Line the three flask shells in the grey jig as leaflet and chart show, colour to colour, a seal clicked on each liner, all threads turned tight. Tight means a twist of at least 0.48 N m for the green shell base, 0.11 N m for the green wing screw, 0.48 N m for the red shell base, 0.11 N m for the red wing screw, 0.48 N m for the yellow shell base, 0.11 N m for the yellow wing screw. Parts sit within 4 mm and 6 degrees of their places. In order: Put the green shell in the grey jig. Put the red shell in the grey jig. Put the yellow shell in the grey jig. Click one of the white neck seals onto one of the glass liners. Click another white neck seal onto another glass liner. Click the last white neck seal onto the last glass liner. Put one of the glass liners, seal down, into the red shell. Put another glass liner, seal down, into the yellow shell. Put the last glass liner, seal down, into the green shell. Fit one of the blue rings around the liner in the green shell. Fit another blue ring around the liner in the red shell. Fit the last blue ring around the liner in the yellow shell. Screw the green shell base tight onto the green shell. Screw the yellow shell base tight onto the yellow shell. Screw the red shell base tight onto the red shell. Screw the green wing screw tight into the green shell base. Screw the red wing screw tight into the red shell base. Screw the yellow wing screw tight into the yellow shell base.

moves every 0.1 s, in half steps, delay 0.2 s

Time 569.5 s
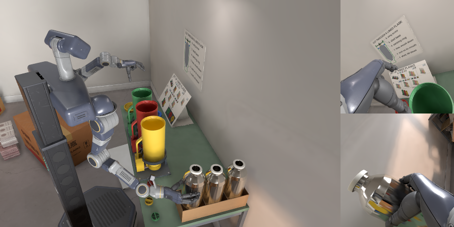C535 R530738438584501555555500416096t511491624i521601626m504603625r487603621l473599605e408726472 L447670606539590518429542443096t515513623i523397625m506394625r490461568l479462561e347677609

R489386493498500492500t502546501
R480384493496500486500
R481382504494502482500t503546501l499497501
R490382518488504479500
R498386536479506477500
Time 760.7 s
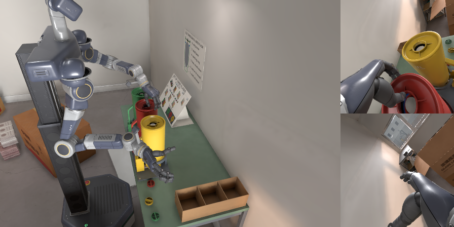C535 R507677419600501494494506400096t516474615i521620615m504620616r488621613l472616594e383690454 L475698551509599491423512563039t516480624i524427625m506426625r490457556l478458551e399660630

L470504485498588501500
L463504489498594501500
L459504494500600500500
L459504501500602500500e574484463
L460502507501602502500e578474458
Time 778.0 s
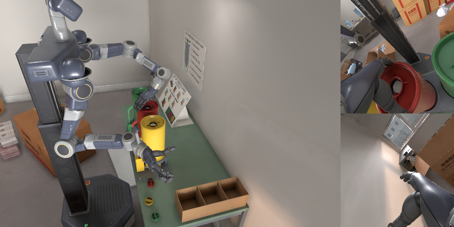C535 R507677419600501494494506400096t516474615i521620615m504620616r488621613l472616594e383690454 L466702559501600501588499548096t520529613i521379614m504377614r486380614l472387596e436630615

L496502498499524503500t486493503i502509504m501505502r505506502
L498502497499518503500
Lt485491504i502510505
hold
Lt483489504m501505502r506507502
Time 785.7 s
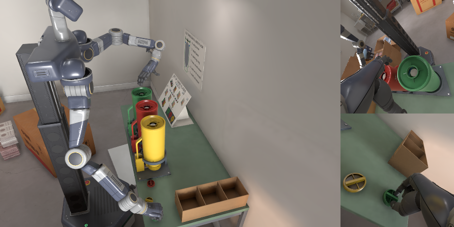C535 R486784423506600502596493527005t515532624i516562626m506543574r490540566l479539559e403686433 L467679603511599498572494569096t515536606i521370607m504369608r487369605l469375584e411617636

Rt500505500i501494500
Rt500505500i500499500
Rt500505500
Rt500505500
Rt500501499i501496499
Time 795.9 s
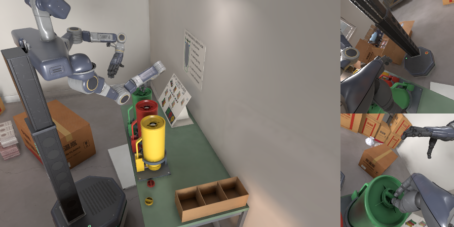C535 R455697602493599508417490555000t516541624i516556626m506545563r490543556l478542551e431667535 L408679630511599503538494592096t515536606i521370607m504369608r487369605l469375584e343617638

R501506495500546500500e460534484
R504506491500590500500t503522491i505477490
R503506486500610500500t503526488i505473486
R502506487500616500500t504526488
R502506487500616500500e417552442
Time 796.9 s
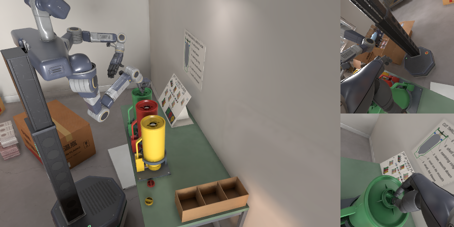C535 R456697599506600507548491587000t515541624i516555625m506545563r490543556l478542551e403686518 L408679631511599502538494592096t515536606i521370607m504369608r487369605l469375584e343617638

R494506494501614497500
R492506495499618498500
R492506495499616498500
R493506497499612498500
R493506497499604498500
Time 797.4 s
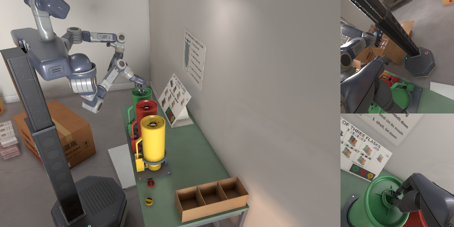C535 R454697598508600498600492501000t514541624i516555625m506545563r490543556l478542551e394678528 L408680631511599503538494592096t515536606i521370607m504369608r487369605l469375584e344617638

R496506498497590499500
R499506498497580499500t506525488i505475487
R498504497500556500500t503512495i502487495
R499502494500526500500t501500500i500501500
R499500494t500498500i500502500
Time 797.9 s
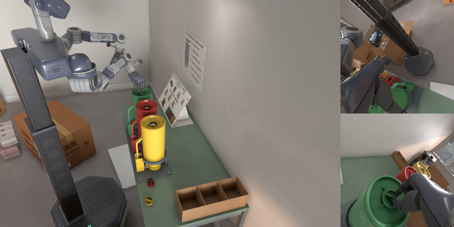C535 R452697599505600491567490426000t514541624i516555625m506545563r490543556l478542551e402655549 L408680631511599502538494592096t515536606i521370607m504369608r487369605l469375584e344617638

R499498494t501497500i500503500
R499494494t501496500i500503500
R500488496t501492500i499507500m500499503r500499502l500499502
R504488500504484502500t501492500i499505500m500498504r500497504l500499503
R512490504509460504500t500495500i499504500m500499507r500498506l501498505e466540478
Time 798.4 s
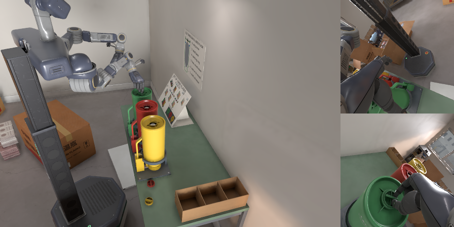C535 R452697598504599491562490422001t514536624i516559625m506545563r490543556l478542551e404651551 L408680631511599502538494592096t515536606i521370607m504369608r487369605l469375584e343617638

R509492504509434504500t500498500r500500504l500499503e452566459
R504490500505412501500m500500503r500500503l501498504e454580442
R500492496503398501500m500500502r500500502
R499496494500390500500m500500502r500500502l501499503
R500498496500384500500m500500502r500500502
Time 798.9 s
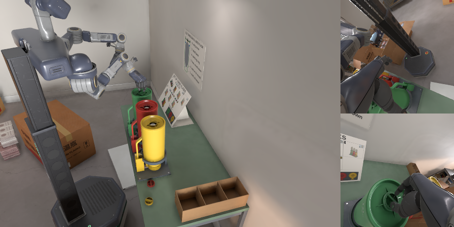C535 R454694600503600499594496467009t515530624i515564626m506543570r490541563l478539557e395664543 L408679631511599502538494592096t515536606i521370607m504369608r487369605l469375584e343617638

R501498497500382500500m500500502r500500502
R502498496502384499500i500498499m500501502
R501498495502388499500t501509498i501490497m500501501r500500499l500500499
R501498495501388502500t500501500i500498500m500500501r500500501l500500501
R502498496501386502500t501510497i501491497m500500499r500500499l500500499
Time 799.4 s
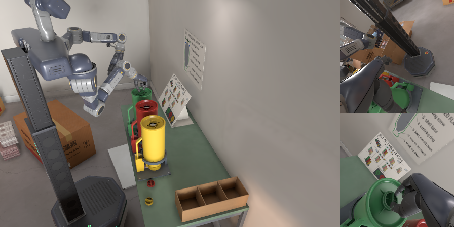C535 R454694600503600502573496568008t515530624i515563625m507543573r490541565l479539559e396682524 L408680631511599502538494592096t515536606i521370607m504369608r487369605l469375584e343617638

R503500498501390502500t500496501i499505501m499500500e555480530
R502502499501410502500t500502500i500498500r500499500l501500500
R501504497502438503500t501509497i501491497m500500498r500500498l500501498
R500502496501468502500t500497501i500503501m500500499r500500499l501500499
Rt500495502i499506502m500500501r500500501l500500501
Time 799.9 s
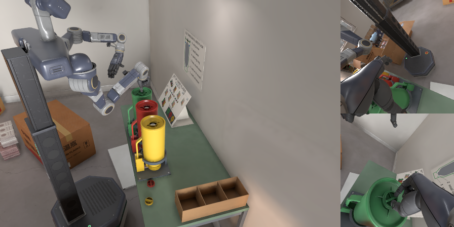C535 R454694600500600504488496599001t515534623i516558624m506544573r490540565l479539559e409680527 L408680631511599502538494592096t515536606i521370607m504369608r487369605l469375584e343617638

hold
Rm500500502r500500502
R501502497
R501512497501504502500
R498516497499512503500
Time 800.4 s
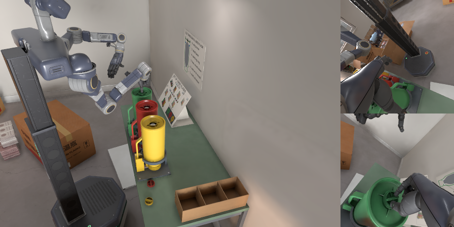C535 R454695600500600504480496598006t515532625i516561626m506544574r490540566l479539559e412679528 L408679631511599502538494592096t515536606i521370607m504369608r487369605l469375584e343617638

R498510497498532501500
R498504497500556500500
R498502497500584500500e449520472
R498502497499604498500
R498502497499610498500
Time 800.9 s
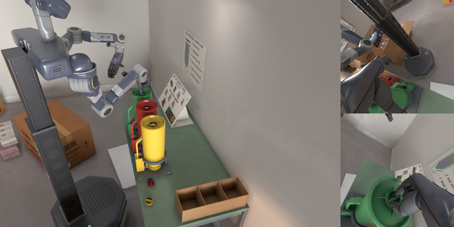C535 R454697600499600504512496599006t515532625i516562626m506544574r490540566l479539560e407682524 L408680631511599502538494592096t515536606i521370607m504369608r487369605l469375584e343617638

R501500497499612498500
R502502499499614498500i500500499
R500502500499616498500
R499502498497618499500t500500499
R501502497497618499500t500501499i499501500
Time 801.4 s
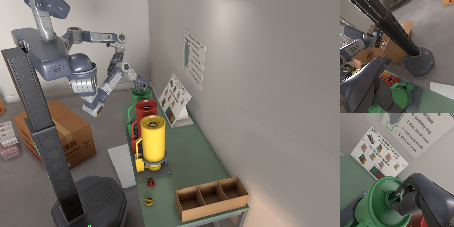C535 R454697600502600502592497539006t515531625i516561625m506544574r490540566l479539560e395681524 L408680631511599502538494592096t515536606i521370607m504369608r487369605l469375584e343617638

R502500496497612499500
R502500496497606499500t500506499i500497499m500500499
R501498495499590498500t502515496i502488496m500500497r500500498l500501498
R501498495499570498500t502521493i503482493m500500498l501500498
R500496496500528500500t502516494i502487495m500500498r500500498
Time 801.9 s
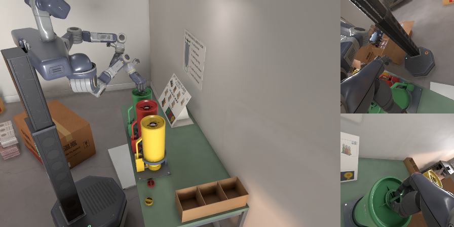C535 R454698600502600498580497441005t514533624i516561625m506544574r490540566l479539560e397662544 L408680631511599502538494592096t515536606i521370607m504369608r487369605l469375584e344617638

R500492496500480500500t500503499i500498500m500500501r500500501l501500500e481510492
R497488495500442500500t500494502i499505502m500500502r500500502l500500502
R497482495502418499500t499492502i499507502
R498482497503402501500t499492502i499507502
R500488496500392500500i499504501
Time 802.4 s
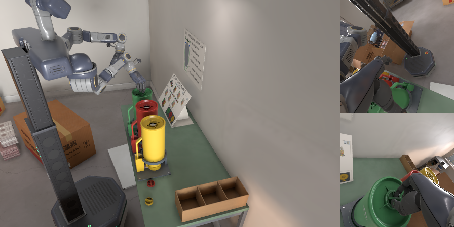C535 R454696600503600497585496447001t516535624i516559624m506544573r490540565l479539559e397659546 L408680631511599502538494592096t515536606i521370607m504369608r487369605l469375584e343617638

R502494496500386500500t500499500i500501500
R501496497500384500500
R500498496502384499500
R500498496503386501500
R501498495501388502500e537512492
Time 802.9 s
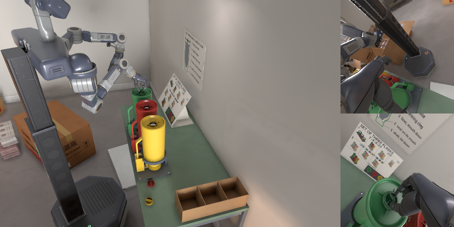C535 R454694600503600501588497547009t515530625i515563625m506544574r490540566l479539560e393678528 L408680631511599502538494592096t515536606i521370607m504369608r487369605l469375584e344617638

R502498496501386502500
R502500499501384502500t500503500i500499500
R502500499502382503500t501508498i501494498m500500499r500500499l500500499
R502498496502382503500t500503500i500499500m500499500r500500501l501500500e579456551
R502498496502382503500t500499500r500500501l501500500
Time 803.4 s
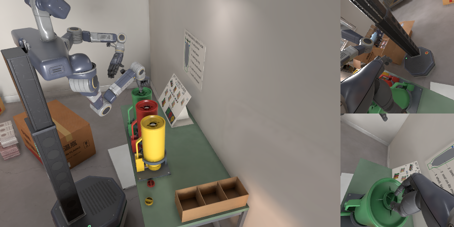C535 R454694600501600503501497600007t515531625i516563625m506544574r490540566l479539560e405681526 L408680631511599502538494592096t515536606i521370607m504369608r487369605l469375584e343617638

R501498497502390503500m500500501r500500501l500500501
R501500495501416502500
R501502495501446502500
R500502496501474502500
hold
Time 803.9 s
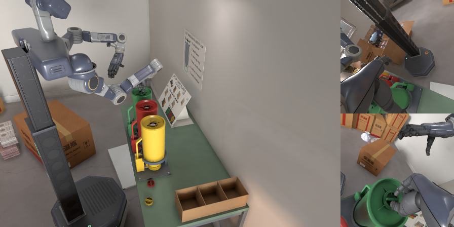C535 R454695600497600502420496560006t515532624i516562625m506544575r490540567l479539560e425668537 L408680631511599502538494592096t515536606i521370607m504369608r487369605l469375584e343617638

hold
R500498496
R500502496500502500500
R501510497499510498500
R501514497499526498500
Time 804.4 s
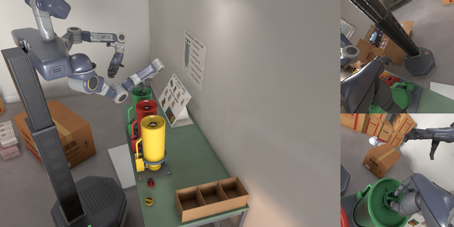C535 R454695600496600503416495554006t515532624i516562625m506544575r490540567l479539560e428666537 L408680631511599502538494592096t515536606i521370607m504369608r487369605l469375584e343617638

R499510498500558500500e454536481
R498504497500588500500e431550471
R497500495499606498500
R497500495499614498500
R498500497500616500500
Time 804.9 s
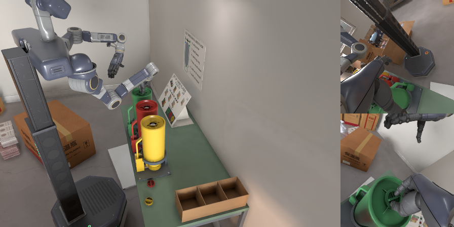C535 R454698600498600503454496589006t515532624i516562625m506544575r490540567l479539560e418674533 L408680631511599502538494592096t515536606i521370607m504369608r487369605l469375584e343617638

R501500497500616500500e431524462
R501500497500614500500
R499500498499612498500i499499500
R499500498499612498500
R498502501499612498500
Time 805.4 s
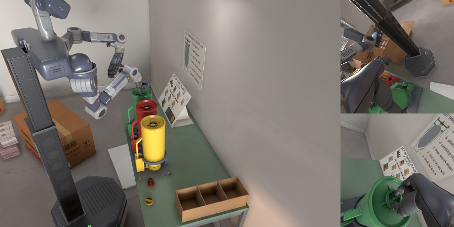C535 R454698599501600503557497582006t515532624i516562625m506544575r490540567l479539560e399684522 L408680631511599502538494592096t515536606i521370607m504369608r487369605l469375584e343617638

R498502501499614498500
R499502498497618499500t500501500
R501500497497616499500
R501500497499612498500
R502500496499602498500
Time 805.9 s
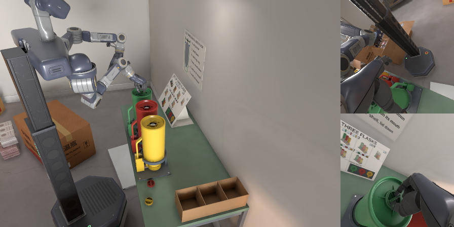C535 R454698600503600499599497489007t515531624i515562626m506544575r490540567l479539560e391674533 L408680631511599502538494592096t515536606i521370607m504369608r487369605l469375584e343617638

R502500496500592500500t500501500
R502498496500552500500t500499500i499502500
R500494496500494500500e494498501
R499490494501448502500t501500500i500502500e457546470
R497486495501418502500e449572449
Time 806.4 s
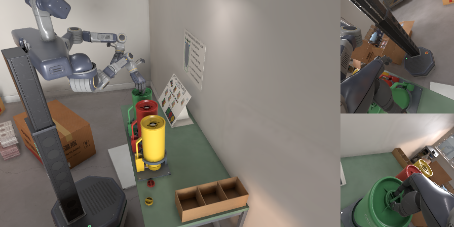C535 R454698600503600496568495427008t514530625i515562626m506544575r490540567l479539560e402653550 L409680631510599502538494592096t515536606i521370607m504369608r487369605l469375584e343617638

R497484495500404500500e459578436
R500488496500394500500e474576429
R501492497500386500500
R502496496502384499500
R501498495502384499500
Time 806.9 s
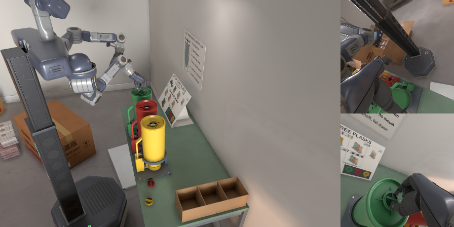C535 R454695600503600499600497502008t515530625i515563626m506544575r490540567l479539560e391671536 L408679631511599502538494592096t515536606i521370607m504369608r487369605l469375584e343617638

R500498496500386500500
R501498497501388502500
R501500497501386502500
R502500496501384502500t500502500i500498500e560484530
R502498496502382503500t500501500
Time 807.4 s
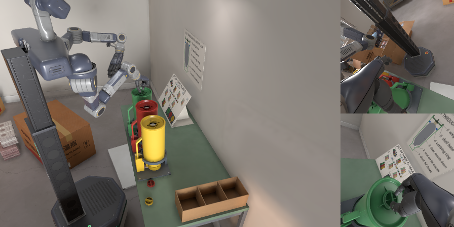C535 R454694600502600502545497589008t515530625i515563626m506544575r490540567l479539560e397682524 L408679631511599502538494592096t515536606i521370607m504369608r487369605l469375584e343617638

R501498497502382503500
R501498497499382503500
R502498496499388503500e587436548
R502502496500414504500
R500502496499442503500
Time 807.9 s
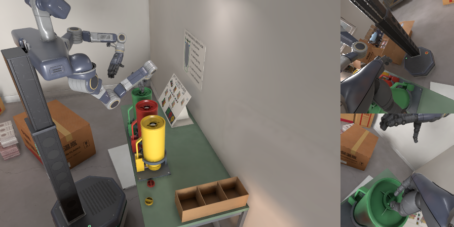C535 R454695600499600503441497581006t515532625i516562626m506544575r490540567l479539560e417674533 L408680631511599502538494592096t515536606i521370607m504369608r487369605l469375584e343617638

R499500494500470500500
hold
R500500496
hold
R501502497501502502500
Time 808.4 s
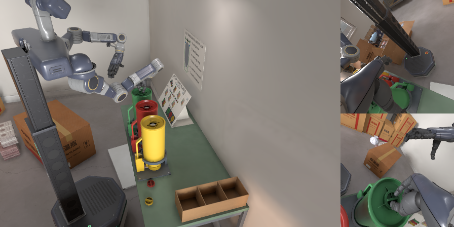C535 R454695600497600502416496554006t515532625i516562626m506544575r490540567l479539560e427666538 L408680631511599502538494592096t515536606i521370607m504369608r487369605l469375584e343617638

R501508497501508502500
R501514497500520500500
R499512498500554500500
R498506497500586500500
R498502497499606498500e418554460
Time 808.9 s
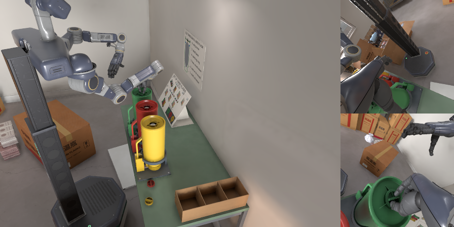C535 R454698600496600502423496564006t515532625i516562626m506544575r490540567l479539560e426668537 L408680631511599502538494592096t515536606i521370607m504369608r487369605l469375584e343617638

R498502497499614498500
R500502496500618500500
R501502497500618500500e429528459
R501502497500614500500
R499502498499612498500
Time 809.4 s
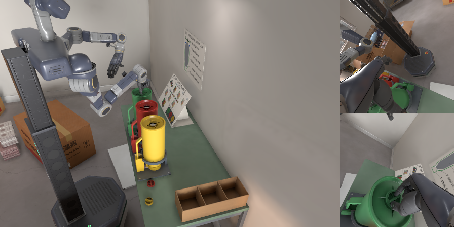C535 R454698600500600504515497599006t515532625i516562626m506544575r490540567l479539560e405681526 L408680631511599502538494592096t515536606i521370607m504369608r487369605l469375584e343617638

R499502498499612498500i499500500
R500502500499612498500
R500502500497614499500
R499502498497616499500
R499502498496616498500t501501499
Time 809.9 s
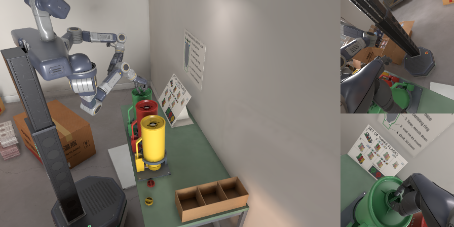C535 R454698600502600502594497535007t515531625i515562626m506544575r490540567l479539560e392680525 L408680631511599502538494592096t515536606i521370607m504369608r487369605l469375584e343617638

R501500497496614498500i499501499
R502500496497604499500
R503500498500592500500t502501500
R501498497500560500500t502500500i500502500
R500494496498506501500t502499500e502482508
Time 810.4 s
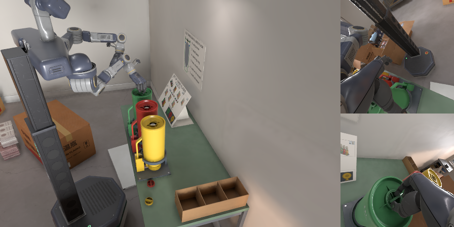C535 R454698600503600498578497438007t514531624i515562625m506544575r490540567l479539560e396660545 L408680631511599502538494592096t515536606i521370607m504369608r487369605l469375584e344617638

R499490494498456501500i500501501
R497486495500422500500t501499500
R497484495500406500500
R500486496500396500500t500500501
R502490496502388499500t499500501
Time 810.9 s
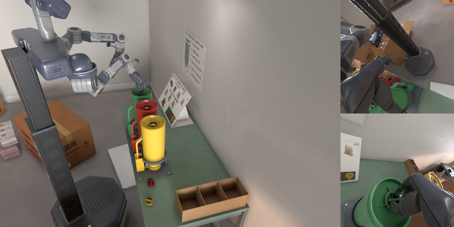C535 R454696600503600498591497459009t516530624i515564626m506544575r490540567l479539560e394661545 L408679631511599502538494592096t515536606i521370607m504369608r487369605l469375584e343617638

R502494496502384499500t499500500
R500498496500384500500
R500498496500386500500
R500498496503388501500e537516487
R502500496501386502500
